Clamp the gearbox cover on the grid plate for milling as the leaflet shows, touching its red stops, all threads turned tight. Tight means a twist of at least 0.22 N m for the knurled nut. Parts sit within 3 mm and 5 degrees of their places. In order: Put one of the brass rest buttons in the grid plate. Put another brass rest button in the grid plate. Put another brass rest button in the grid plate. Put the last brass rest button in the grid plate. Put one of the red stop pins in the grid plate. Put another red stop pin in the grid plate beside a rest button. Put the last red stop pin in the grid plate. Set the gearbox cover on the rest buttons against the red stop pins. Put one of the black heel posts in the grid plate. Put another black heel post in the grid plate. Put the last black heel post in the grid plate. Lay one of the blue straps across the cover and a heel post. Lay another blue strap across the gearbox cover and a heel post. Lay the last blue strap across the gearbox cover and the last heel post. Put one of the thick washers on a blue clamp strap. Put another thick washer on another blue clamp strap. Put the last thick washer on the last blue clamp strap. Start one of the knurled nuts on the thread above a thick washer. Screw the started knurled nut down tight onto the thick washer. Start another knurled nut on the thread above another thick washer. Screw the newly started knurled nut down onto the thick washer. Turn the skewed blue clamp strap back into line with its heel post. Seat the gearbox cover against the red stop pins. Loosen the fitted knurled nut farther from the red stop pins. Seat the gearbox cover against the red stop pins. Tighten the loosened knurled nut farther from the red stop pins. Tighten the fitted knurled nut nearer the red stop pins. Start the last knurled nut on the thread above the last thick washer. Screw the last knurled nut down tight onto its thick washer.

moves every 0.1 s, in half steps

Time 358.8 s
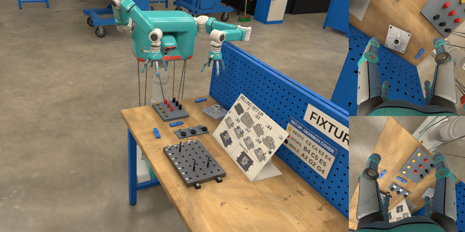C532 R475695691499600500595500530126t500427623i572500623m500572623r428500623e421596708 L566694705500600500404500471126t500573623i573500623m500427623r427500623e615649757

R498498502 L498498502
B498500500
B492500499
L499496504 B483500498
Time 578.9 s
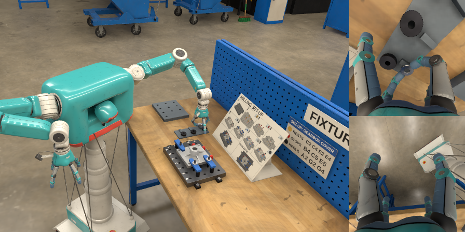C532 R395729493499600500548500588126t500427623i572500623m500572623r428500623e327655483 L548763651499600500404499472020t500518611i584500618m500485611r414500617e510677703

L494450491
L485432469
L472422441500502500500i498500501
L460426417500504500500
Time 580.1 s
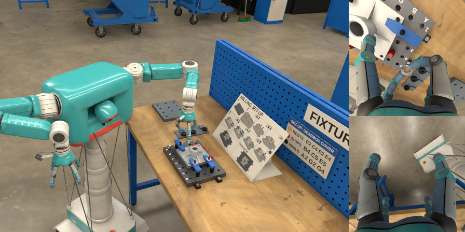C532 R395729493499600500548500588126t500427623i572500623m500572623r428500623e327655483 L522737594500600500402500481020t500518611i580500620m500485611r414500617e526682669

L455512410500506500500
L470522439
L485526471
L494518491
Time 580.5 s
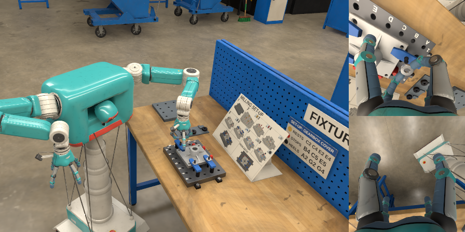C532 R395729493499600500548500588126t500427623i572500623m500572623r428500623e327655483 L516742583500600500401500483020t500518611i580500620m500485611r414500617e527687654

L498506498
hold
hold
L500506502
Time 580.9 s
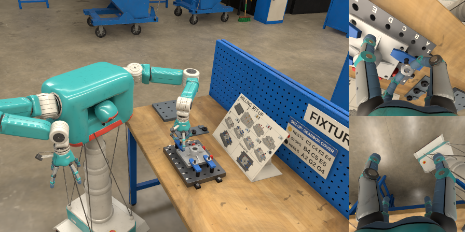C532 R395729493499600500548500588126t500427623i572500623m500572623r428500623e327655483 L516743583500600500401500483020t500518611i580500620m500485611r414500617e527688654

L502516502
L502522500
L500520500
L498516500
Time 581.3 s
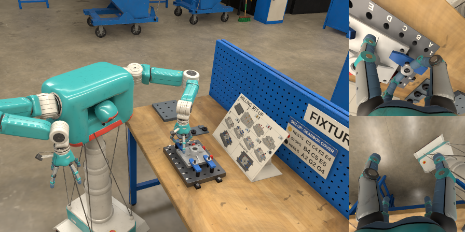C532 R395729493499600500548500588126t500427623i572500623m500572623r428500623e327655483 L517747582500600500401500483020t500518611i580500620m500485611r414500617e527690654

L498514500
L500512500
L500510500
L498506500
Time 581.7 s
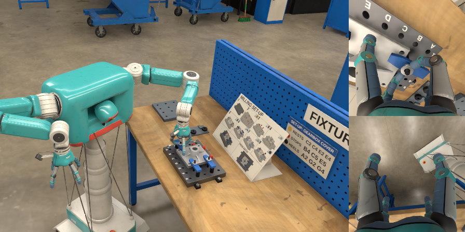C532 R395729493499600500548500588126t500427623i572500623m500572623r428500623e327655483 L517750582500600500401500483020t500518611i580500620m500485611r414500617e527691654

hold
hold
hold
L498496502t500499499m500503498r499500500
